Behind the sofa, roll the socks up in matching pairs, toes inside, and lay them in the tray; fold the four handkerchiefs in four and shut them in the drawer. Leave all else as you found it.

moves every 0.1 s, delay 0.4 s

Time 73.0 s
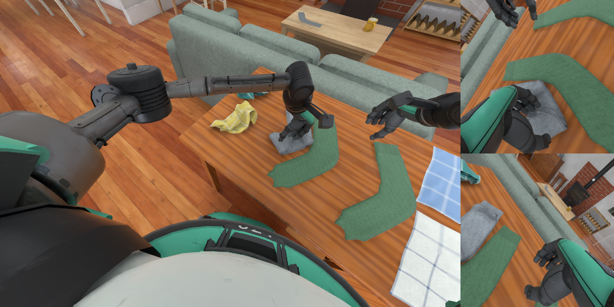C562 R606599319500600500527500596044t515517625i521576625m504576626r487577621l473579609e619566213 L548612324474596489412472463053t515487624i521419625m504419625r488419622l472416609e454555313 E515555

R514500479 L488499494506499485500
R514500480 L485500494506499485500
R514500482 L483500493506498485500e462509487
R513500484 L483500493506499486500
R508500490 L489500495503500491500
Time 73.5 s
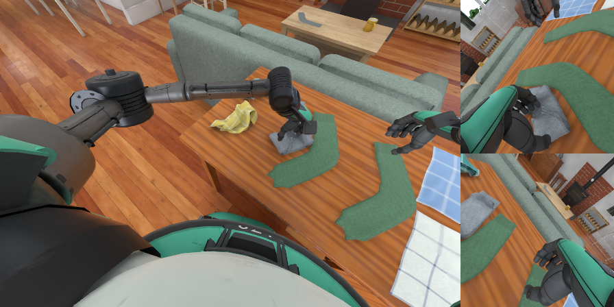C562 R615598306500600501527499596044t515517625i521576625m504576626r487577621l473579609e620558198 L546609324495600498408494460054t515488624i521419625m504418625r488418622l472416609e441558311 E515555

hold
hold
hold
L500500500
hold
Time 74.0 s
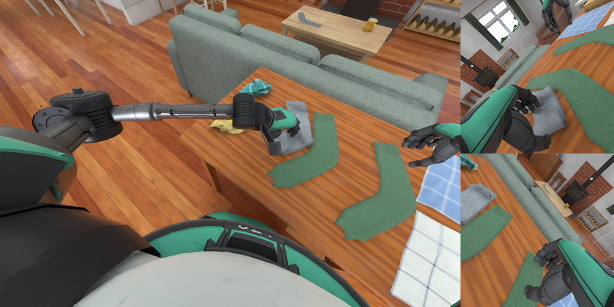C562 R621598297500600500527500596044t515517625i521576625m504576626r487577621l473579609e615563191 L540609321519598509411521460054t515488624i521419625m504418625r488418622l472416609e424563305 E515555

hold
L499500499
hold
hold
hold
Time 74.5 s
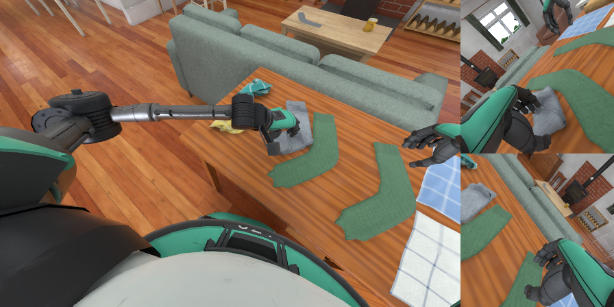C562 R621598297500600500527500596044t515517625i521576625m504576626r487577621l473579609e615563190 L540609321519598508411521460054t515488624i521419625m504418625r488418622l472416609e423563305 E515555

L498503502503501494500t500494500i500506500m500505500r500506500l500505500
L496508503505502488500i500510500m500510500r500510500l500511500
L495512502506503486500t500494500i500505500m500507500r500505500
L497515501506503487500t500496500i500505500m500505500r500505500l500504500
L500520501505502489500t500496500m500503500l500501500
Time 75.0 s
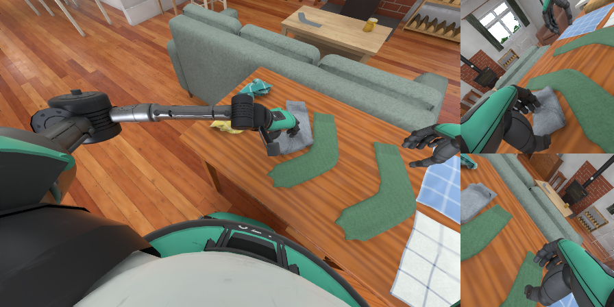C562 R621598297500600500527500596044t515517625i521576625m504576626r487577621l473579609e615563191 L540609321520598509411522460054t515488624i521419625m504418625r488418622l472416609e423563305 E515555

L502523501503501492500
L502516501502500495500t500497500i500502500m500501500
Lt500492498i500505499m500502499
Lt500499500i500501500m499500500
Li500499500
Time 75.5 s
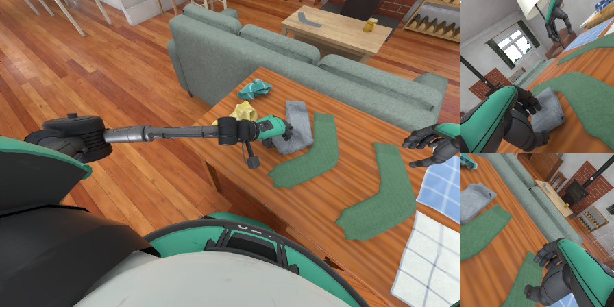C562 R621598297500600500527500596044t515517625i521576625m504576626r487577621l473579609e615563191 L539617322541590517417544467037t515480624i521428625m504428625r488427622l472425609e416571296 E515555

Lt500501501i500501501m500501501r500503500l501503500
L501500499t500497500i500504500m500504500r500506500l501505500
Lt500495500i500505500m500505500
L501501500t500495500i500506500m500505500r500506500l500505500
Li500505500m500505500r500506500l500505500
L500501500t500496500i500506500m500505500r500506500l500505500
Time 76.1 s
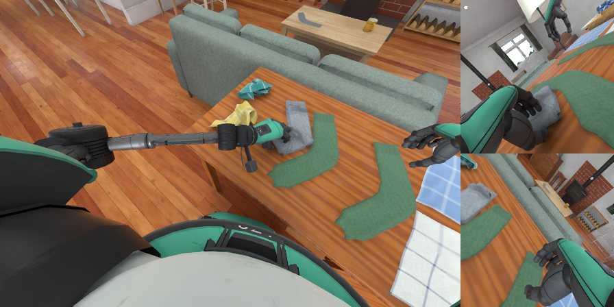C562 R621598297500600500527500596044t515517625i521576625m504576626r487577621l473579609e615563191 L539620322544588518418547468031t515477624i521431626m504430625r488429622l472427609e416575293 E515555

L500501500t500496500i500506500m500505500r500506500l500505500
L500501500t500496500i500506500m500505500r500506500l500505500
L501501500t499496500i500506500m500505500r500506500l500506500
Lt499496500i500506500m500505500r500506500l500506500
L500501500499501500500t500495500i500506500m500505500r500506499l500506500
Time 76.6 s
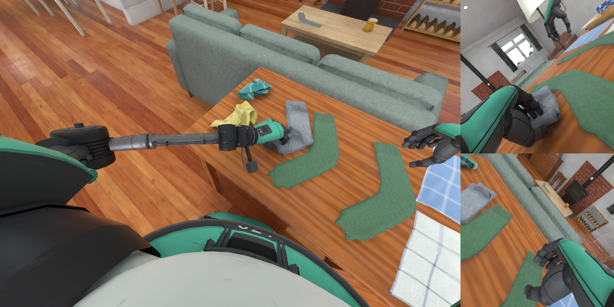C562 R621598297500600500527500596044t515517625i521576625m504576626r487577621l473579609e615563191 L540621322544588518418547468018t515471624i521438626m504437625r488438622l473434609e416575293 E515555

L500501500t500495500i500507499m500505500r500506499l500506500
L500501500500500500500t500494500i500507498m500506500r500506500l500506500
L501501500t500493499m500506499l500506500
Lt500496499m500507499
Lt500491498m501503499
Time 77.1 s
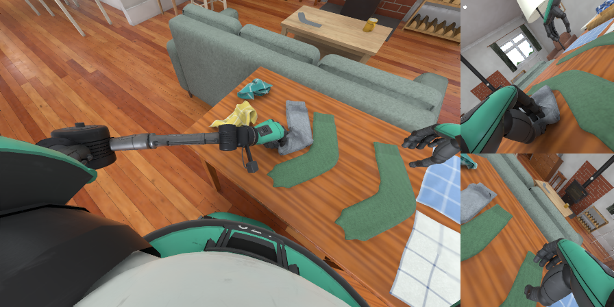C562 R621598297500600500527500596044t515517625i521576625m504576626r487577621l473579609e615563191 L540621322544588517418547468005t515465625i521446627m504445626r487448622l472444610e417575293 E515555

Lt501485495i499508497m501504497
Lt502478493i498511496m501505497
Lt502477492i498512496m501506497
Lt502478492
hold
L496498498499500502500t502478492m500507497
L489495494498500505500
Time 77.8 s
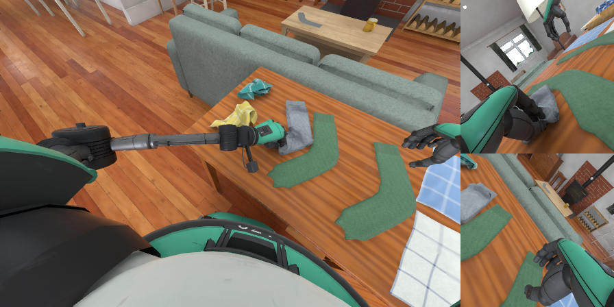C562 R621598297500600500527500596044t515517625i521576625m504576626r487577621l473579609e615563191 L540622322544588517418547468000t515464625i522449626m504448626r487452622l472451610e417576293 E515555

L484493492497500508500
L482493490496499509500
L482494490496499509500
L482496490496499509500
L482497490496499509500
L481497489496499509500i499513495e492485504
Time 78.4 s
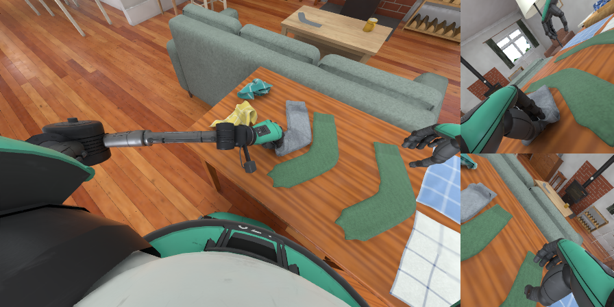C562 R621598297500600500527500596044t515517625i521576625m504576626r487577621l473579609e615563191 L537620321540591516416542467000t515463625i521449626m504448626r487453622l472451610e414572295 E515555

L481497489496499509500
L481498489497499509500i498513495
L485499491497500508500t502478492m500507497
L493499495
hold
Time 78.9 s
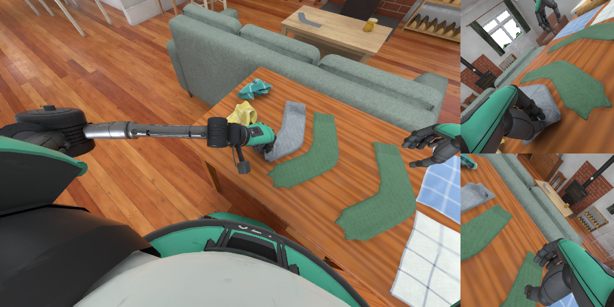C562 R621598297500600500527500596044t515517625i521576625m504576626r487577621l473579609e615563191 L527618315524597509411526462000t515463625i521449626m504449626r487453622l472451610e409564297 E515555

Li498512495
hold
hold
hold
L501500501
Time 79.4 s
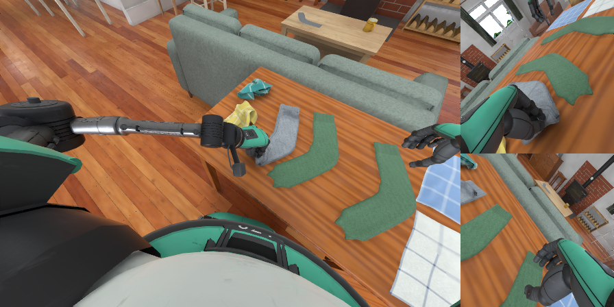C562 R621598297500600500527500596044t515517625i521576625m504576626r487577621l473579609e615563191 L520618311513599505409514461000t513462625i522450625m503449626r487453622l472451610e407561297 E515555

hold
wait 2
L502494501498499505500
L504490502496499511500
L506488503494499514500
L506489502494499514500
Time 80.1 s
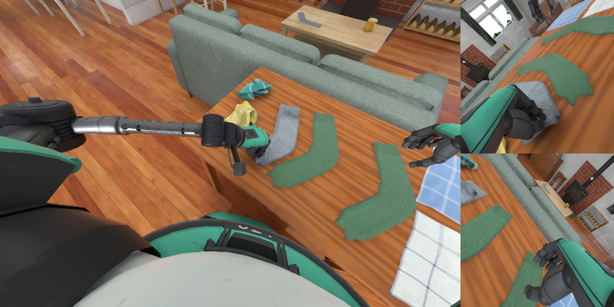C562 R621598297500600500527500596044t515517625i521576625m504576626r487577621l473579609e615563191 L520618311513599505409514461000t514462625i523451625m503449626r487453622l472451610e407561297 E515555

L506490502494499514500
L506491503494499514500
L507492504494499514500
L508493504494499514500
L509494504494499514500
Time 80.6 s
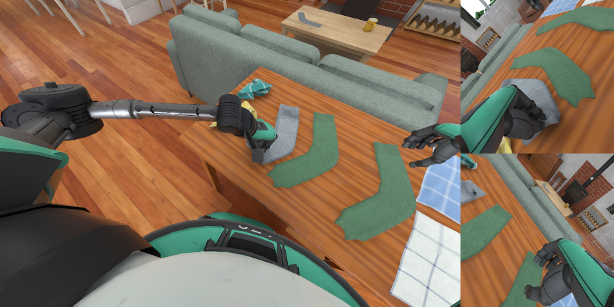C562 R621598297500600500527500596044t515517625i521576625m504576626r487577621l473579609e615563190 L521613312493600496409492459000t514462625i523451625m503449626r487453622l472451610e416558304 E515555

L510494504494499514500
L511495505494498513500
L510496505494498512500
L506497503497499508500
hold
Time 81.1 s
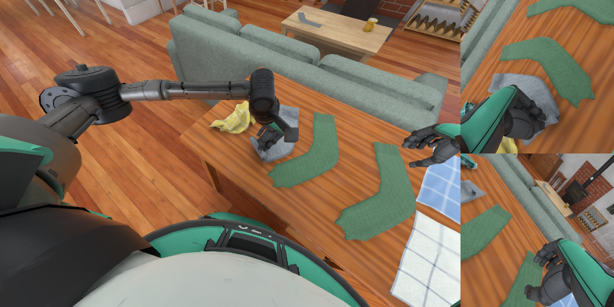C562 R621598297500600500527500596044t515517625i521576625m504576626r487577621l473579609e615563191 L525609313468593485416464460000t514462625i523451625m503449626r487453622l472451610e432555311 E515555

hold
hold
hold
hold
hold
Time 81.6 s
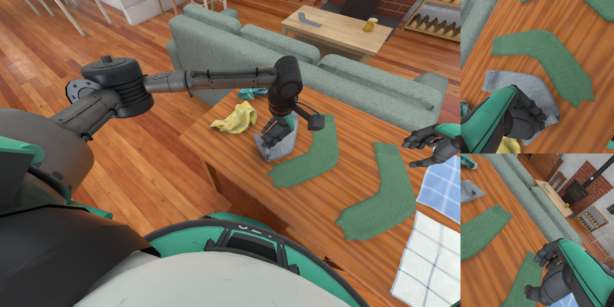C562 R621598297500600500527500596044t515517625i521576625m504576626r487577621l473579609e615563191 L527608314455587478423450461000t514462625i523451625m503449626r487453622l472451610e445553314 E515555

hold
L509502505497499505500
L517504509494498511500
L521506511493497513500
L520507510493497512500
L516509509495497508500
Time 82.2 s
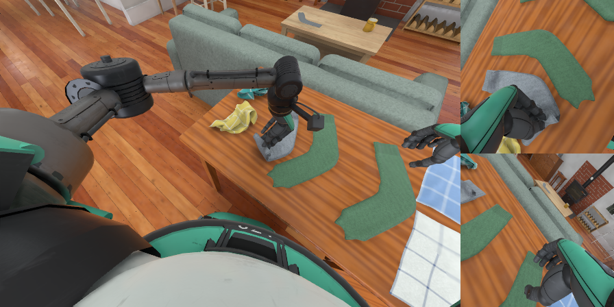C562 R621598297500600500527500596044t515517625i521576625m504576626r487577621l473579609e615563191 L528608315455586478423450461000t514462625i523451625m503449626r487453622l472451610e445553314 E515555

L514511509498497504500
L512514509499496503500
L511515507499497503500
L507510504
L503504502501499500500
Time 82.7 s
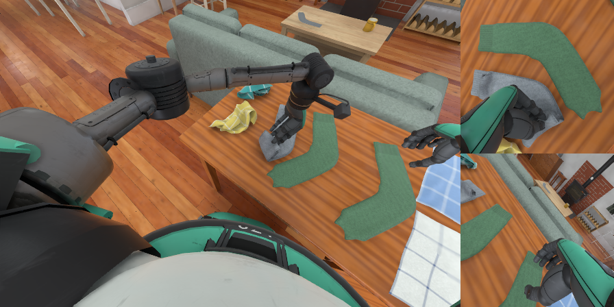C562 R621598297500600500527500596044t515517625i521576625m504576626r487577621l473579609e615563191 L537611320441573465437431464000t514462625i523451625m503449626r487453622l472451610e466552312 E515555

hold
hold
hold
L500499501502500497500
L500499502504500494500t503487495i498504498m501500498r499494500l499495501e485498507
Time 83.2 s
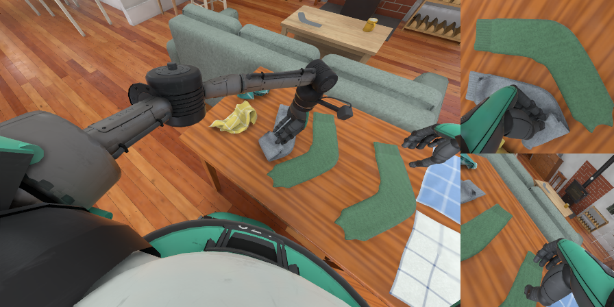C562 R621598297500600500527500596044t515517625i521576625m504576626r487577621l473579609e615563191 L541616322440570462441429462000t514462625i523451625m503449626r487453622l472451610e475553308 E515555

L500500502505500492500t502504499i499488502m501490499r499485501l498486501
L501500501505500492500t501515500i500482501m501485500r500477500l500480500
L502499500505500491500t501518500i499480499m501481500r500481500
L502498501505500491500i499487499m500487500r501490499l501492499
L502498501505500491500t500506500r501496499l501494499
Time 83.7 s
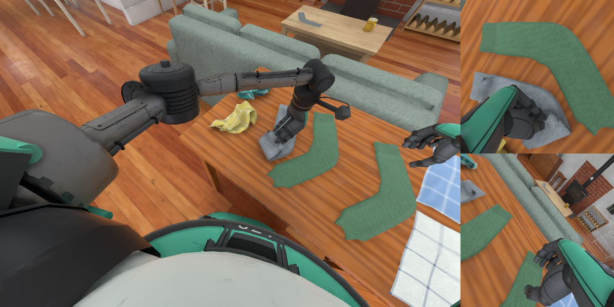C562 R621598297500600500527500596044t515517625i521576625m504576626r487577621l473579609e615563190 L541616323444575465437434460000t513461625i522449626m503448626r487450622l472448610e472553309 E515555

L502498501505500491500m500499500
L502499501505500491500r500499500
L502499502504499493500t500499500
L503499502504499494500l500499500
L503499501504500494500
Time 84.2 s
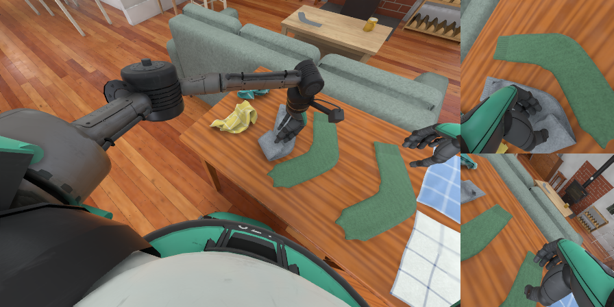C562 R621598297500600500527500596044t515517625i521576625m504576626r487577621l473579609e615563190 L542616324457586473427449454035t515478625i521429626m504428625r488429621l472429609e463554312 E515555

hold
hold
L500500500
hold
L500497500500500499500t500502500i500498500m500498500r500498500l500498500
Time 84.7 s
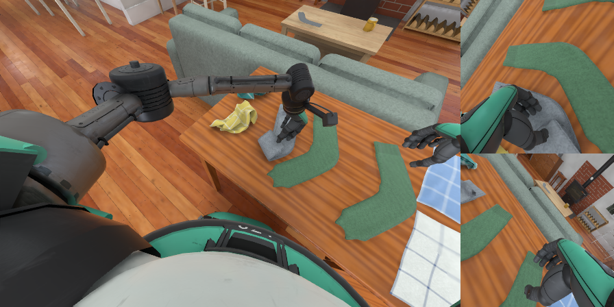C562 R621598297500600500527500596044t515517625i521576625m504576626r487577621l473579609e615563190 L544616325468593480422463450034t515478625i521429626m504429626r487428622l472426609e456555313 E515555

L498487498503499494500t500506500i500495500m500494500r500494500l500494500
L495477496507498490500r500495500l500495500
L493477495508497488500
L492483494508497488500e470497500
L491490493508497488500
L490495493509497488500
L488498492508497488500
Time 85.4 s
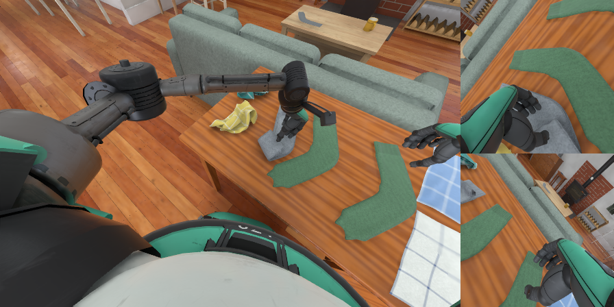C562 R621598297500600500527500596044t515517625i521576625m504576626r487577621l473579609e615563190 L544611324476596484420471448042t515482625i521425626m504424626r487424622l472421609e450554313 E515555

L486498492508497488500
L485499492509497488500
L485500491508498489500
L491500494505499493500
L497500498
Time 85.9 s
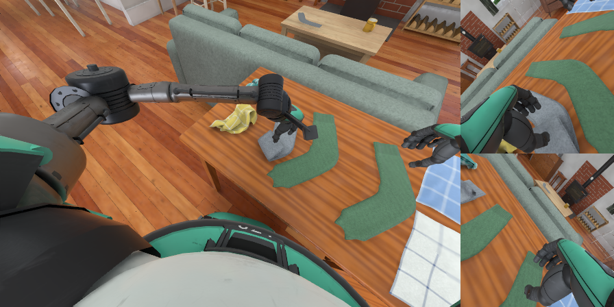C562 R621598297500600500527500596044t515517625i521576625m504576626r487577621l473579609e615563191 L540606322496600498419496441045t515483625i521424626m504423626r487423622l472421609e435556312 E515555

L500500500
hold
L499501499500500499500t500498500i500501500m500502500r500501500l500501500
L492502497501504497500
L485504495503508494500
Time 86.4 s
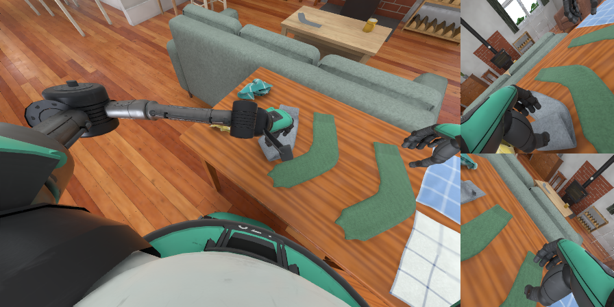C562 R621598297500600500527500596044t515517625i521576625m504576626r487577621l473579609e615563191 L535606319514598511423518439045t515483625i521424626m504423626r487423622l472421609e424560307 E515555

L483507494504510493500
L485509494504511493500
L489511496504511492500
L492513498504510492500
L496515499504507493500
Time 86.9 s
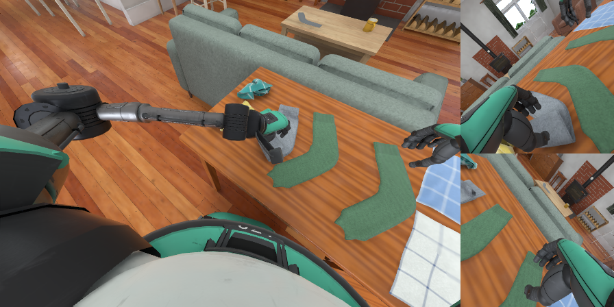C562 R621598297500600500527500596044t515517625i521576625m504576626r487577621l473579609e615563191 L533606318517598512421520442042t515482625i521424626m504424626r487424622l472422609e418560304 E515555

L499516500503504494500
L501519500502502494500
L502520501502501495500e500515491
L502513501
hold
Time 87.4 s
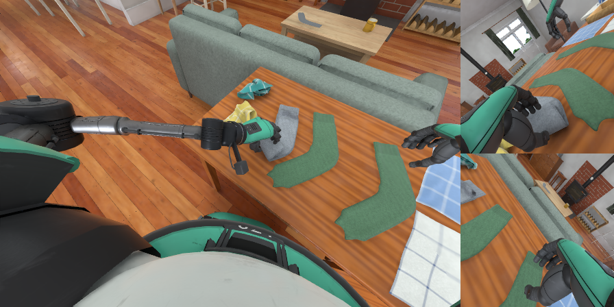C562 R621598297500600500527500596044t515517625i521576625m504576626r487577621l473579609e615563191 L527613316534593515416537461042t515481625i521425626m504425626r487424622l472422609e407561297 E515555

hold
Lt500501500
L500500500t500497500i500504500m500503500r500503500l500503500
L501501500t500495500i500506500m500505500r500505500l500505500
Li500506500m500506500r500505500l500505500
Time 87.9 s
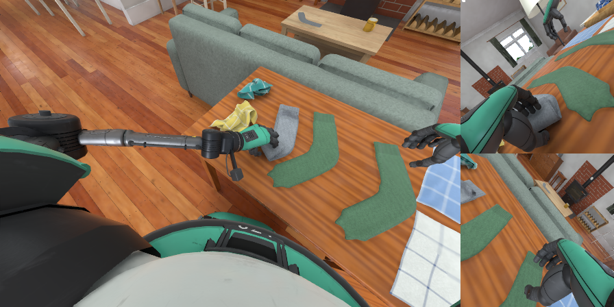C562 R621598297500600500527500596044t515517625i521576625m504576626r487577621l473579609e615563190 L528620316540590517417543464042t515481625i521425626m504425626r487424622l472422609e406566293 E515555

L501501500t500495500i500506500m500506500r500505500l500505500
L501501500500500499500t500495500i500507500m500506500r500505500l500505500
Lt500495500i500507500m500506500r500505500l500505500
L501501500t500495500i500507500m500506500r500505500l500505500
Lt500495500i500507500m500506500r500505500l500505500
Lt500495500i500507500m500506500r500505500l500505500
L500501501501499500500t500494499i500507499m500506499r500505500l500505500
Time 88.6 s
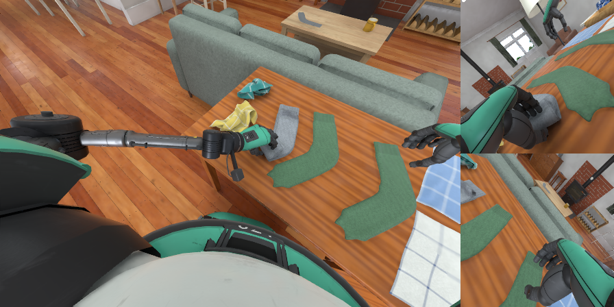C562 R621598297500600500527500596044t515517625i521576625m504576626r487577621l473579609e615563191 L528620316540590517417544464027t515475625i521433626m504433626r487431622l472429609e407567293 E515555

L501502501t500494499i500508499m500506499r500505500l501505500
L501502500500500500500t500494499i500507499m500506499r500505500l501505500
Li500507499m500506500r500506500l500505500
L500501501t500496499i500508498m500506499r500506500l500505500
L501502501t500498499m500507499r500506500l500505500
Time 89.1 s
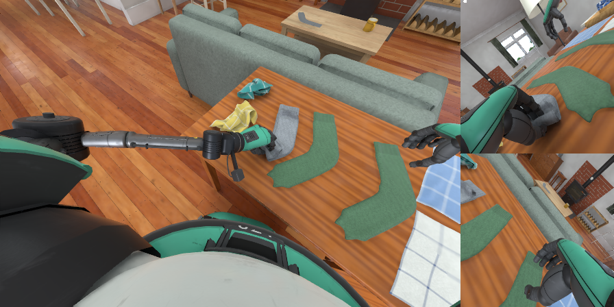C562 R621598297500600500527500596044t515517625i521576625m504576626r487577621l473579609e615563191 L529621317540590518418544464012t515469625i521443626m504441626r487438622l472437609e407567293 E515555

Li500503499m500507499r500506499l500505500
Lm500505499r500507499l500505500
L500503500t501490498i499505498m500503498l500505500
Lt501483496i499509497m501504497
Lt502478493i499512495m501505496
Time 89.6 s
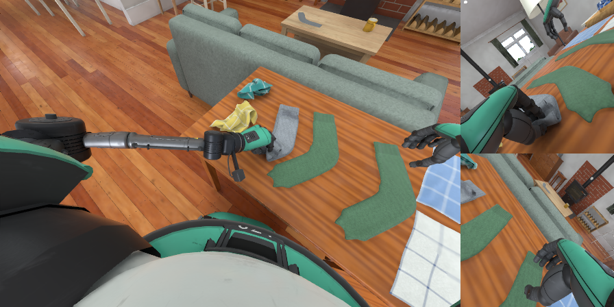C562 R621598297500600500527500596044t515517625i521576625m504576626r487577621l473579609e615563191 L529621317541590518418544464007t515469625i521448626m504446626r487446622l472444609e408568293 E515555

Lm501506497
Lt502480493
L499501499
L494497495497498506500
L488493490495497511500
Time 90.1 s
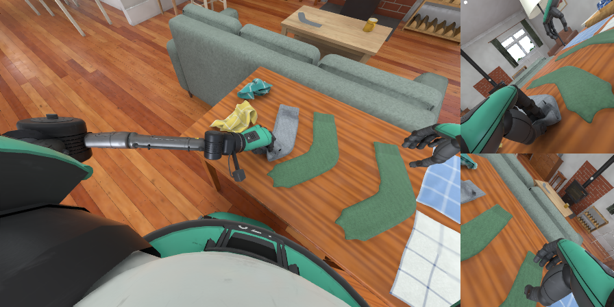C562 R621598297500600500527500596044t515517625i521576625m504576626r487577621l473579609e615563191 L530621317541590518418544464004t515467625i522449626m504448625r487451622l472451609e408568293 E515555

L487491488493497514500
L489490489493497514500
L493490492493497514500
L497490496493497514500
L502490499493495513500e520487518
L505490501493492511500e523490517
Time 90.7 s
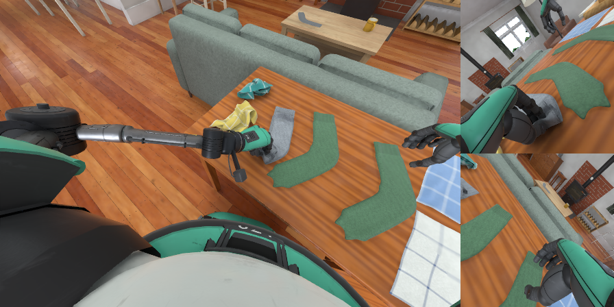C562 R621598297500600500527500596044t515517625i521576625m504576626r487577621l473579609e615563190 L526619314531594515415534460003t516467625i523449626m504448625r487452622l472451609e407562296 E515555

L507490502493491511500
L508491503492491511500
L510491504492491510500
L511492505493491510500
L511493506493491511500
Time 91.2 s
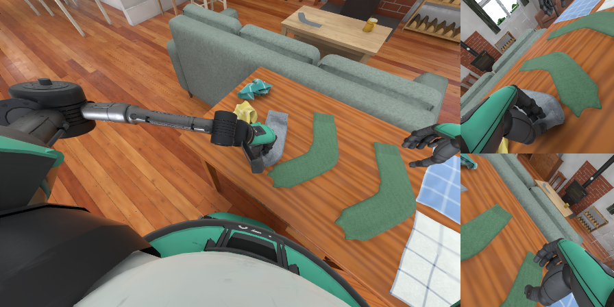C562 R621598297500600500527500596044t515517625i521576625m504576626r487577621l473579609e615563191 L523615311507600503414508450003t515467625i523449626m504449625r487452622l472451609e415556305 E515555

L511495507493491510500
L511498508493491509500
L510499509492491509500
L510500511491490508500
L511500513491490507500
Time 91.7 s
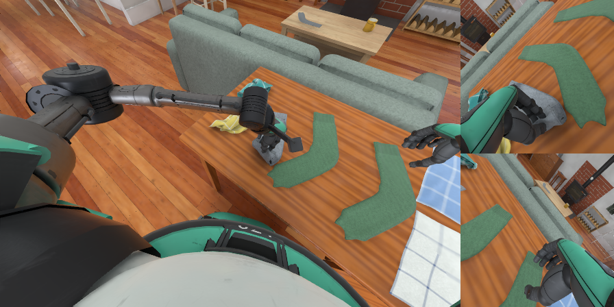C562 R621598297500600500527500596044t515517625i521576625m504576626r487577621l473579609e615563191 L528610313487598487426482436003t515467625i523450626m504449625r487452622l472451609e430554311 E515555

L512500515492490507500
L513500516492490507500
L512501515492490507500
L511502515492490506500
L510505516493491504500
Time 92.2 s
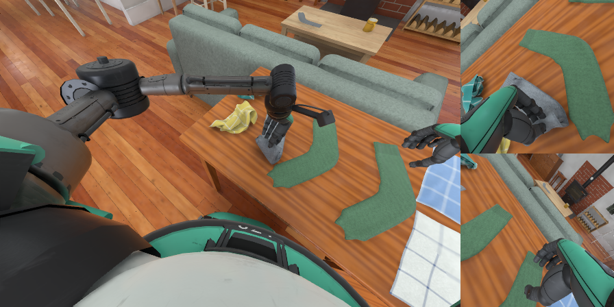C562 R621598297500600500527500596044t515517625i521576625m504576626r487577621l473579609e615563191 L533610317477592469442461428002t514467625i523450625m504449625r487452622l472451609e444553314 E515555

L508509517495492503500
L506513518495492503500
L505514517495492502500
L503510511498495501500
L501504504
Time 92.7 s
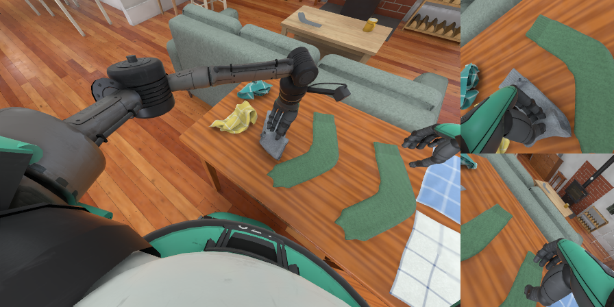C562 R621598297500600500527500596044t515517625i521576625m504576626r487577621l473579609e615563191 L539610325474583451460444427002t514467625i523450625m504448625r487452622l472451609e458553313 E515555

hold
L500500499500500500500
hold
hold
hold
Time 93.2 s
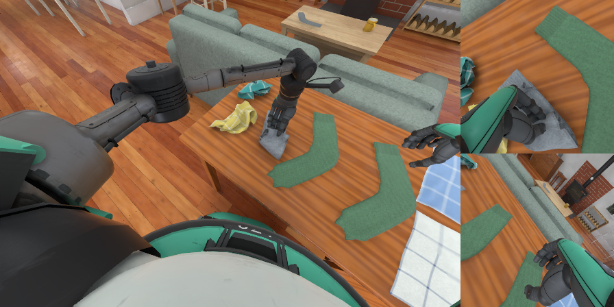C562 R621598297500600500527500596044t515517625i521576625m504576626r487577621l473579609e615563190 L541616331477579443470438427002t513466625i523450625m504448625r487453622l472451609e465554311 E515555

L498497500503500499500i497510496
L497496500506501498500t503488496i498503499m500499499r500494501l499494501e488495505
L498497501507501497500t502501499i499487502m500489500r500487501l498487501
L500498502507500497500t502510500i500482500m500486500r499479500l499480501
L501499503507500497500t501514501i500482500m500483500r500485500l501481499
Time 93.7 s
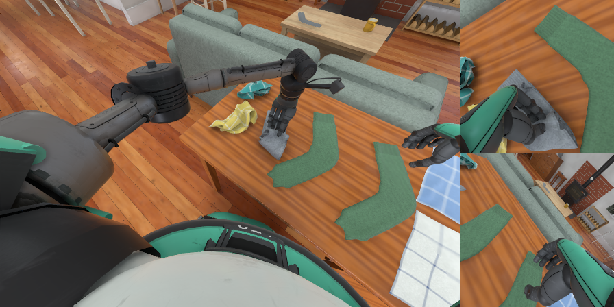C562 R621598297500600500527500596044t515517625i521576625m504576626r487577621l473579609e615563191 L542616331477579443470438427002t513466625i523450625m504448625r487453622l472451609e465554311 E515555

L501499503507500497500i500486499r501492499l502488499
L501499502508500497500t500505500i500494499m500494500r501494500l502494499
L501498503508499497500i500499499
L501498503507500497500r500496500l500499500
L501499503507500497500
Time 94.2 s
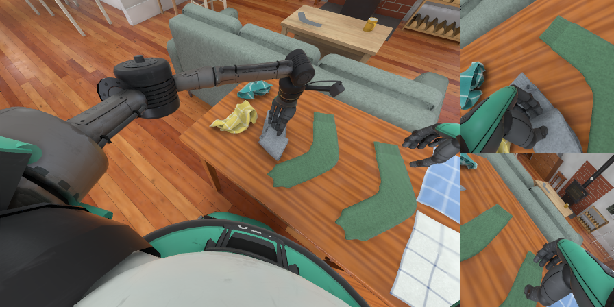C562 R621598297500600500527500596044t515517625i521576625m504576626r487577621l473579609e615563190 L541615333480587454466450420028t515475625i521432626m504432625r487433622l472430610e460552313 E515555

L501499501507500497500
L500498501507500497500
hold
L500499500501500499500
hold
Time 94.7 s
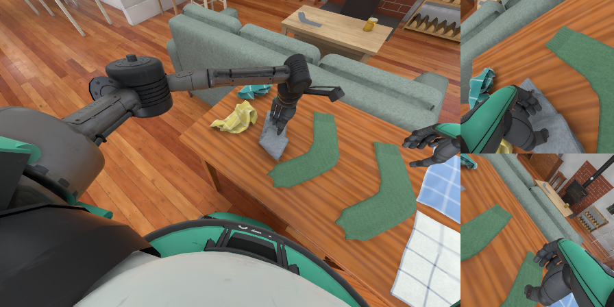C562 R621598297500600500527500596044t515517625i521576625m504576626r487577621l473579609e615563190 L542614335485593467464464414034t515478624i521429625m504429625r488428622l473426609e456552313 E515555

hold
L499486497506501497500t500503500i500497500m500497500r500497500l500496500
L499473494513503494500t500508500i500492500m500492500r500492500l500492500
L498475491516504492500
L497485489515505492500e482494502
L494493484514505493500
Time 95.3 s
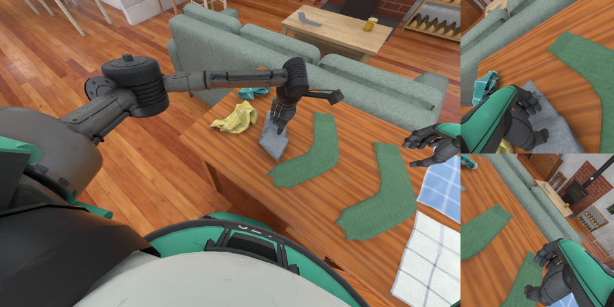C562 R621598297500600500527500596044t515517625i521576625m504576626r487577621l473579609e615563190 L542614335488595471463469412034t515478624i521429625m504429625r488428622l472426609e454552314 E515555

L492495479514506493500
L488497473514506492500
L487498472513506493500
L491500481507504496500
L497500493502501498500
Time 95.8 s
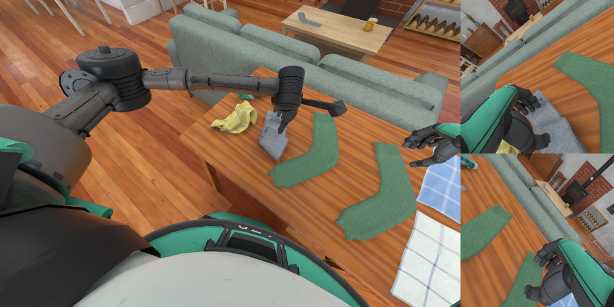C562 R621598297500600500527500596044t515517625i521576625m504576626r487577621l473579609e615563191 L542604331499600498455497411050t515485624i521421625m504421625r488420622l472419610e445549315 E515555

L500501500500500500500
hold
L498501499500501500500t500498500i500502500m500502500r500502500l500501500
L492503495502504498500t500494500m500501500
L486506492505509496500t500498500m500502500e476499495
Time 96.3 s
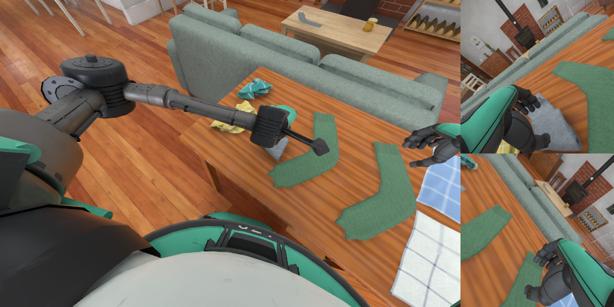C562 R621598297500600500527500596044t515517625i521576625m504576626r487577621l473579609e615563191 L538603321510598515449518416050t515486624i521421625m504421625r488420622l472419610e437552313 E515555

L485509491506511495500l500501500e471500493
L487511492506511494500e472502491
L490514494506511494500
L492515496506511495500
L495516497506509495500
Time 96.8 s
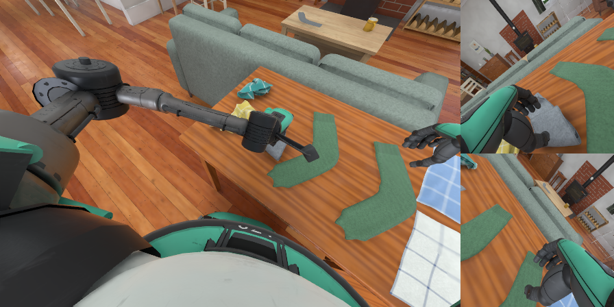C562 R621598297500600500527500596044t515517625i521576625m504576626r487577621l473579609e615563190 L535605320513598518444522420045t515482624i521422625m504422625r488422622l472419610e431552312 E515555

L498517499505505495500
L501521501504502495500
L502521502504501496500
L502514501
hold
